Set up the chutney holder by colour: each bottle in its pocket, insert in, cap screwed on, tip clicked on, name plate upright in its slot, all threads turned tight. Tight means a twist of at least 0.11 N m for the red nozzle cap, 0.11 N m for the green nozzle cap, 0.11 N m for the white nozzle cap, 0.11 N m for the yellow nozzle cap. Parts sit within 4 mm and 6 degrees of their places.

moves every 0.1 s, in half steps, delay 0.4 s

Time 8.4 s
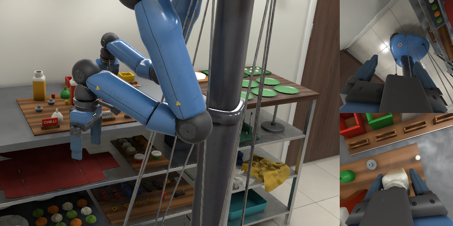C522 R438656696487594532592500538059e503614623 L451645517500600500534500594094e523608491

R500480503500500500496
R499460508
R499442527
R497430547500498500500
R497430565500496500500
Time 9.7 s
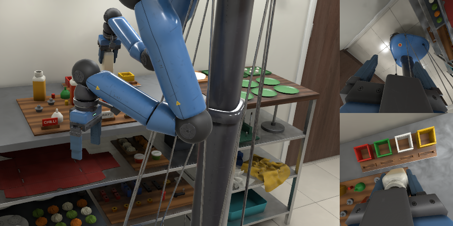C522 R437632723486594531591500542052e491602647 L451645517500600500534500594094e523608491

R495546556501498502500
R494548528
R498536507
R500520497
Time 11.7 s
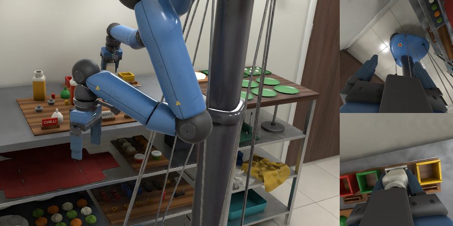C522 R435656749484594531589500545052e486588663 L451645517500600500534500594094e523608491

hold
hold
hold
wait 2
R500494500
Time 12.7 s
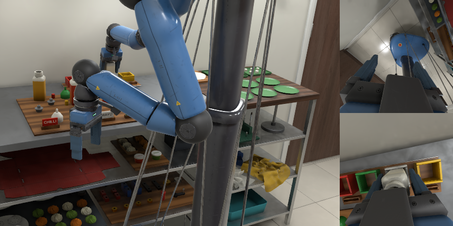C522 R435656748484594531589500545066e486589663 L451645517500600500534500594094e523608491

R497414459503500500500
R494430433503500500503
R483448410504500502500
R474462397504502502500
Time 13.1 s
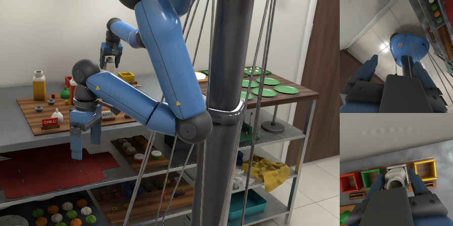C522 R435644748484594531589500545066e487591661 L451645517500600500534500594094e523608491

R466472390504502502500
R464474390504500502500
R459476391504500502500
R458478392504502502500
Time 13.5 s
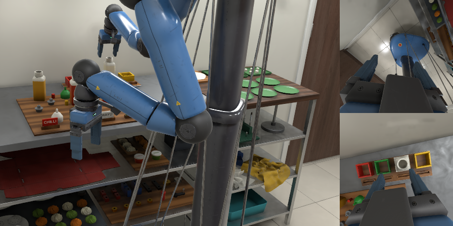C522 R433630732483592534589500545069e488600648 L451645517500600500534500594094e523608491

R456482391504502502500
R455488389504500502500
R454498390504500502500
R457510395503502503500
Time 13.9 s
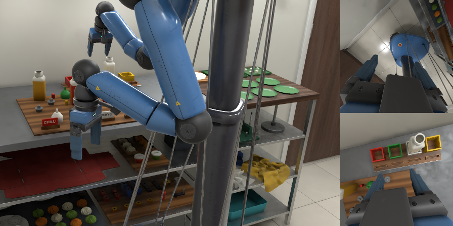C522 R425624708482591538590500544069e488606635 L451645517500600500534500594094e523608491

R465530410
R473548429501500502500
R484550459
R494540484
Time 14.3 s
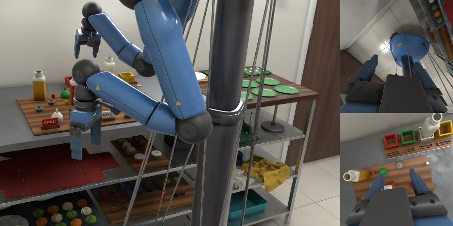C522 R415622684481589541590500544069e487609624 L451645517500600500534500594094e523608490

R500522497
R500506500
hold
hold
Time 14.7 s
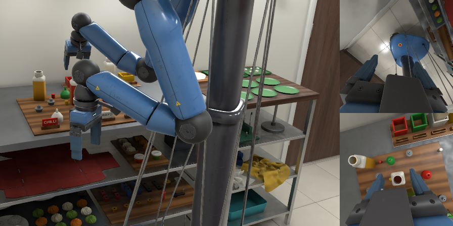C522 R410632671480588542590500543069e490612618 L451645516500600500534500594094e523608491

R500518500
R500538503
R501558502502500499500
R500568500
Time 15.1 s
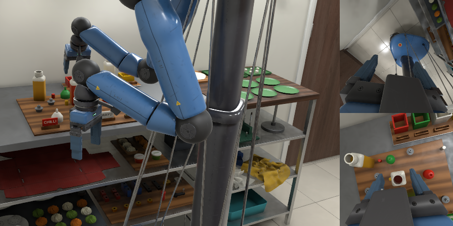C522 R410633670480589542590500543069e491612618 L451645517500600500534500594094e523608491

R500566500
R500558500
R502542499
R502524499501500502480
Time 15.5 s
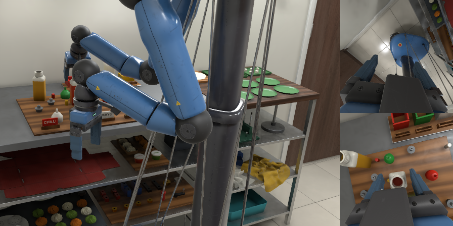C522 R410645671480588543590499543069e494613617 L451645517500600500534500594094e523608491

R500510500
hold
hold
R500496500
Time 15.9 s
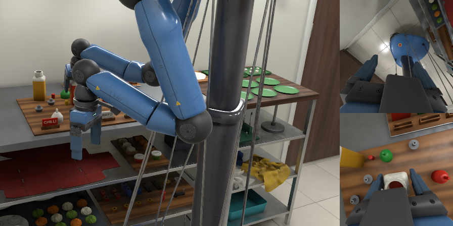C522 R410655671480588543590499543069e496614616 L451645517500600500534500594094e523608491

R498480501
R498460507500500500496
R496438527
R491422549500498500500
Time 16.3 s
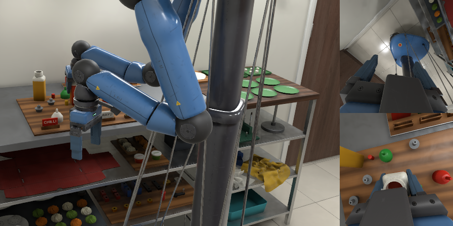C522 R410655671480588543590500543052e496614616 L451645517500600500534500594094e523608491

R485424572
R480436589
R479448600
R478456602500498500500
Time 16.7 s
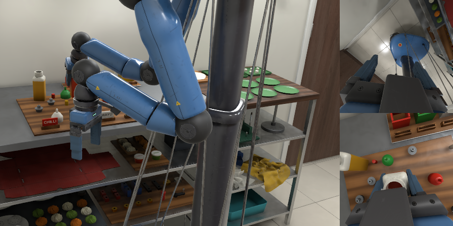C522 R409643677480588543590500544052e491612619 L451645516500600500534500594094e523608491

R477466604
R474478607
R471498607
R468516599501498502500
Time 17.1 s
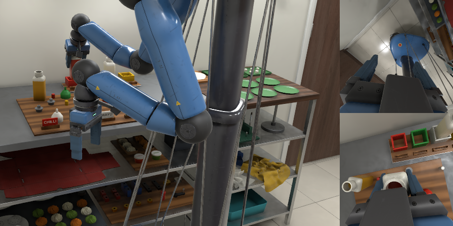C522 R404632698480588542590499544052e480604632 L450645517500600500534500594094e523608491

R472540580
R479554556
R488552526
R495538504
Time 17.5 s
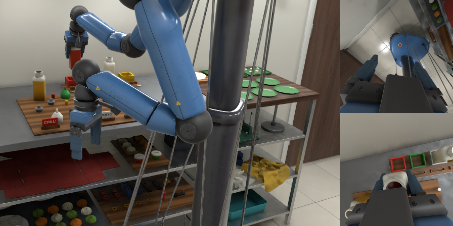C522 R398631721479588542589500545052e471592646 L451645517500600500534500594094e523608491

R499520496
hold
hold
R502500499
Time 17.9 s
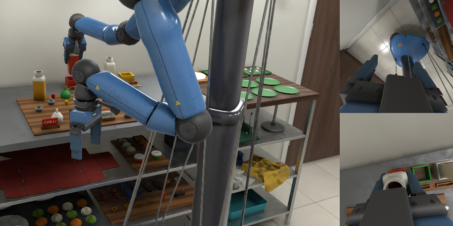C522 R395642729479588542589500545052e468585652 L450645517500600500534500594094e523608491

hold
hold
R502506499
R503518500497498500500
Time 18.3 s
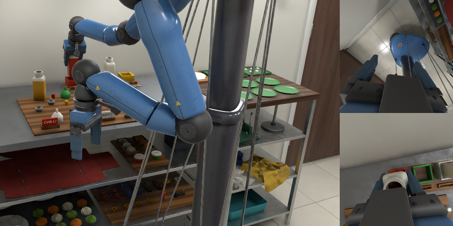C522 R395643729479588542589500546052e468585652 L451645517500600500534500594094e523608491

R501528502
R500534500500500500500
R500536497
R499532498
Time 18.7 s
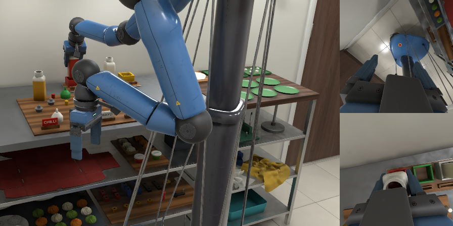C522 R395645729479588542589500546052e467584652 L451645517500600500534500594094e523608491

R500522500
R502514499
hold
hold
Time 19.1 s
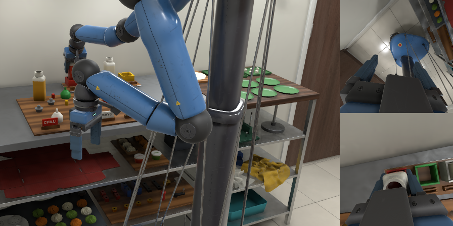C522 R395653729479588542589500546052e466582654 L451645517500600500534500594094e523608491

hold
hold
R500504500500500500514
hold
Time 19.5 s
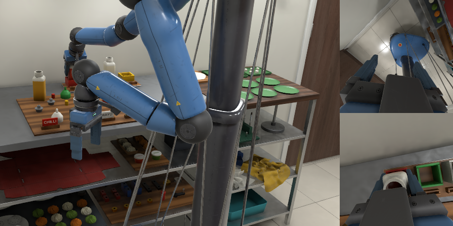C522 R395655729478588542589500546052e465581654 L451645516500600500534500594094e523608491

hold
hold
hold
hold
hold
